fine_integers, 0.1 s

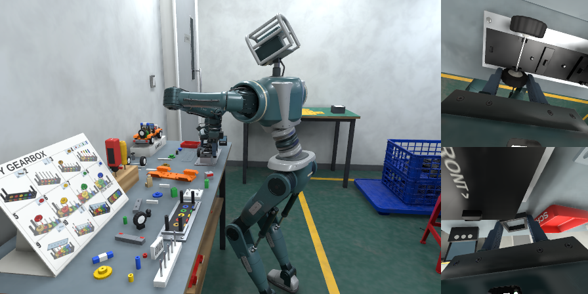R 528 -64 818, 47 -34 -81, 58 81 -1, 51. L 308 124 852, 0 1 -100, 51 -86 0, 50. Base. Camera -613 1260 1298, 59 -76 -27, -79 -61 -1
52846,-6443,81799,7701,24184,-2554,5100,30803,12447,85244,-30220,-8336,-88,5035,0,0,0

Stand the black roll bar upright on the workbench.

52850,-6462,81820,7705,24181,-2547,4111,30804,12448,85144,-30227,-8329,-77,6435,3,-16,1
